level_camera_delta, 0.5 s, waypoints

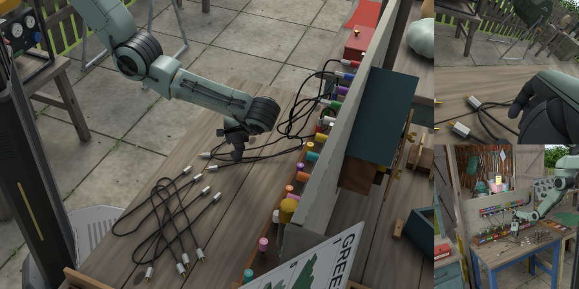R 43 919 977, -8 100 0, -22 -2 98, 21, tips 23 28 129, 22 84 130, 8 52 90, -13 48 80. Base. Camera 980, 0 68 74, 100 0 0

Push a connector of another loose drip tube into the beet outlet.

R470516470500497510501t500500500i500500500m500500500r500500500 B500500500
